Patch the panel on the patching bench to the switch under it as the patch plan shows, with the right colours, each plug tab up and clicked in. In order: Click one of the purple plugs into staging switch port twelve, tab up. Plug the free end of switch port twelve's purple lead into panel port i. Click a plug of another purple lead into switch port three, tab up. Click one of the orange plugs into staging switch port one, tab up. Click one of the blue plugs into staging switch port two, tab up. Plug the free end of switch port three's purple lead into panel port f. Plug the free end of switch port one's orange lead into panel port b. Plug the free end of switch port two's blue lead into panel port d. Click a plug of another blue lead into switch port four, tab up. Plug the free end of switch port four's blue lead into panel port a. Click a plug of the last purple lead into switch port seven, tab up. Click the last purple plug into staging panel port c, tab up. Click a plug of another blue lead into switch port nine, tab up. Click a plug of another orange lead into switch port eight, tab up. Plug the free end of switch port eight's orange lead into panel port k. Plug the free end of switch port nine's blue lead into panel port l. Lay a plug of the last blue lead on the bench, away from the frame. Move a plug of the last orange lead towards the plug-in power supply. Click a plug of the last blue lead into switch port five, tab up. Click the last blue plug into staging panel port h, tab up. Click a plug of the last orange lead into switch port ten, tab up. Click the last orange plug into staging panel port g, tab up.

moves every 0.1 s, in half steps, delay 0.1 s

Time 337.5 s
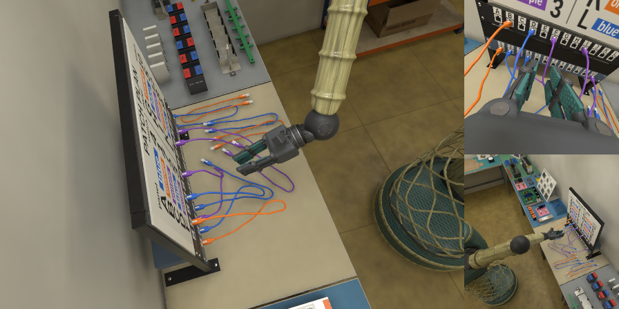C562 R485687347410534471470500595025e569579437

R438524564502494500500e494536562
R420546542500494500500e476556534
R416566524500494500500e464572514
R424574516500494500500e462578506
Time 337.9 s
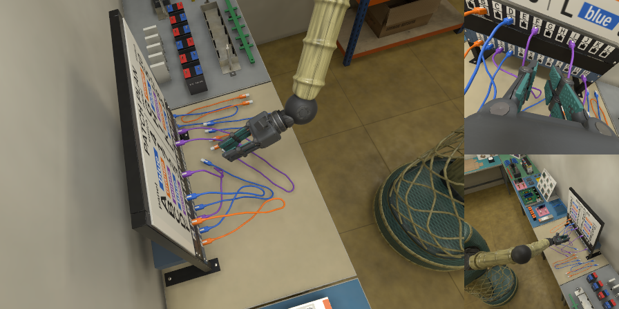C562 R470696358412534468466500594025e565590446

R442576528500496500500e468576514
R460574544e476572524
R472570548500506500500e480558512
R480564534500516500500e478544482
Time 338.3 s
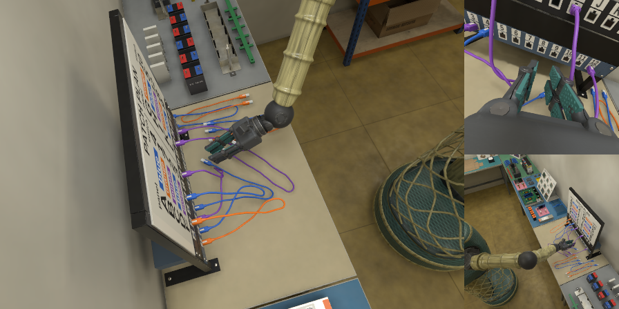C562 R461710365412535467465500594025e561601449

R486548510500530500500e474522438
R492532494500542500500e474508404
R492514488500550502500
R494504486502552500500
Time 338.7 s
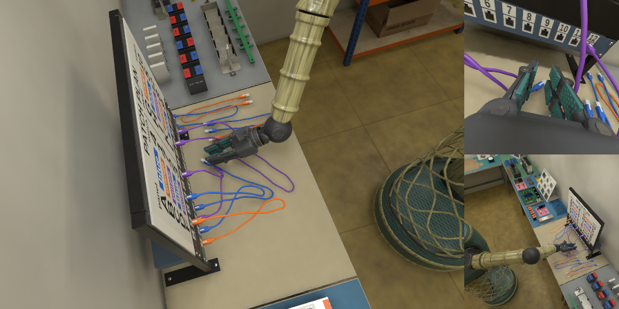C562 R457720367406534493492501600025e555607433

R492498484502552500500
R492498480502550500500
R494500482500538500500
R498500488500526500500
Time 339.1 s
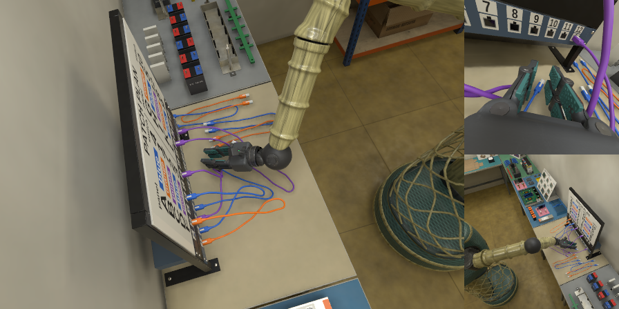C562 R455720364409534524525500597025e552610416

R500498496500514500500
R500498496500506500500
hold
hold
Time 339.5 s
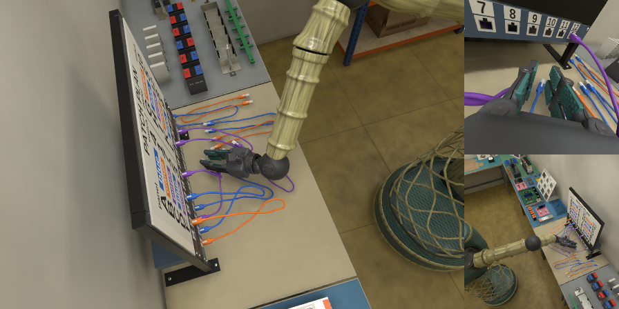C562 R455720363411534530532500595025e552611413

hold
R500498500
R500498502
hold
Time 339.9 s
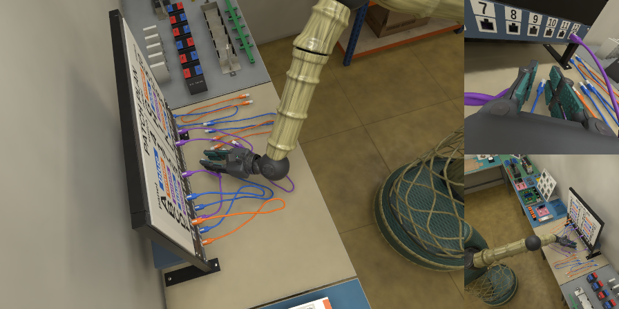C562 R455720363411534530531500595025e551611412

hold
hold
hold
hold
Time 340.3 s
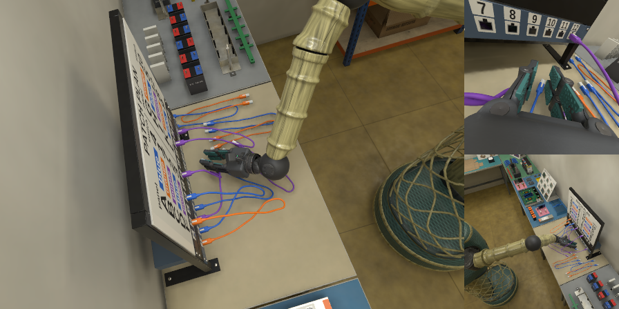C562 R455720363411534530531500595025e552611413

hold
R502500498
R500500498500502500500
R500502500500506500500
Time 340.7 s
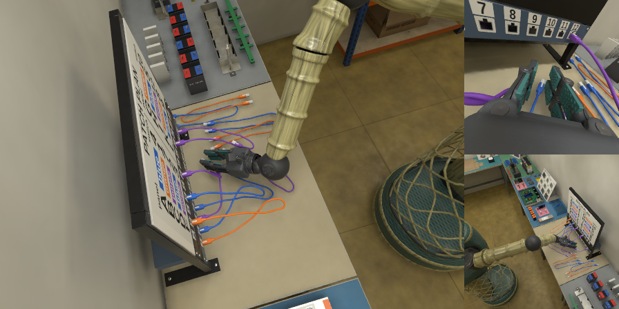C562 R455720363411534530532500595025e551611412

R498504502500512500500
R496512506500520498500e496516470
R496518508500524498500
R498522506500518498500
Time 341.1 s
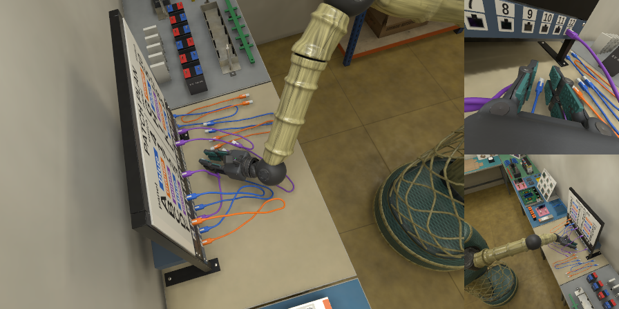C562 R454722364415535539542500591025e551613409

R498520504500510500500
R500516504
R500510500500502500500
hold
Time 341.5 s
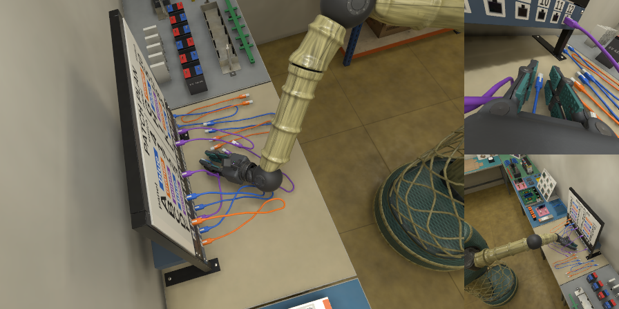C562 R453726365418535545548500588025e550618405

R502500498
hold
hold
hold
R500498500500500500475
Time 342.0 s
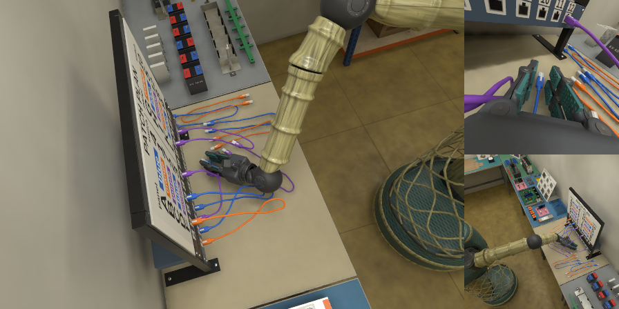C562 R454726365418536545548500588025e550618405

hold
hold
hold
hold
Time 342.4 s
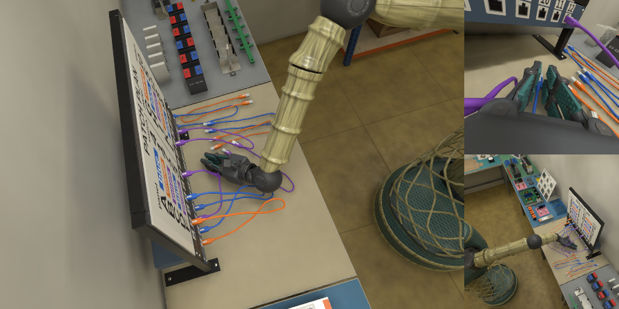C562 R453726365418536545548500588013e550618405

hold
R504492498
R514484494500498500500
R536470488500490500500
R560460484500480500500
R584452482500468500500
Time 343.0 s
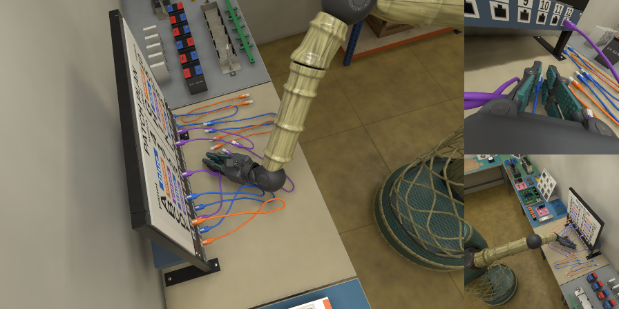C562 R459722363416536541544500590013e552611409

R596448480500460500500
R588434484500462500500e534416560
R570414488500470500500
R550394492500478500500
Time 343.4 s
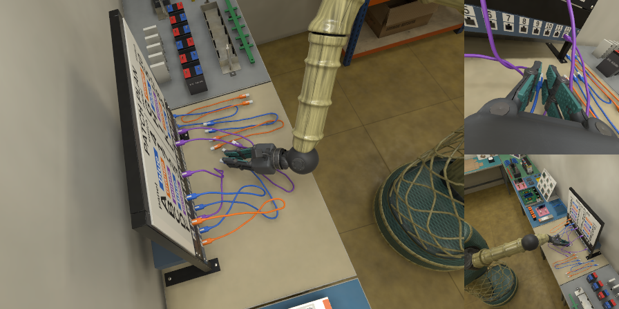C562 R477709360408535517518500598013e559593422

R534384492500484498500e552412556
R524382490500488498500
R520390480502486500500
R510414452502482500500
